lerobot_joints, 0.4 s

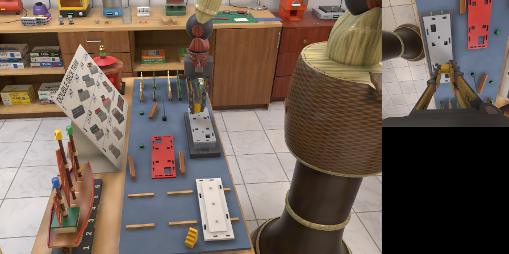R joints -4 20 45 96 4 19 78, 506 41 110, 0 2 -100, 98 21 1, 19. Torso joints 418. Base. Camera 362 1057 711, 13 -82 -56, -99 -17 1
{"j1.pos": -4.1, "j2.pos": 19.8, "j3.pos": 45.0, "j4.pos": 95.9, "j5.pos": 3.9, "j6.pos": 18.9, "j7.pos": 78.2, "grip.pos": 14, "t1.pos": 417.6, "forward.pos": 0.0, "left.pos": 0.0, "turn_left.pos": 0.0}

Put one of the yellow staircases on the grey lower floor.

{"j1.pos": 0.4, "j2.pos": 21.0, "j3.pos": 44.5, "j4.pos": 94.4, "j5.pos": 2.0, "j6.pos": 19.9, "j7.pos": 72.4, "grip.pos": 7, "t1.pos": 417.6, "forward.pos": 0.2, "left.pos": -0.1, "turn_left.pos": 0.0}
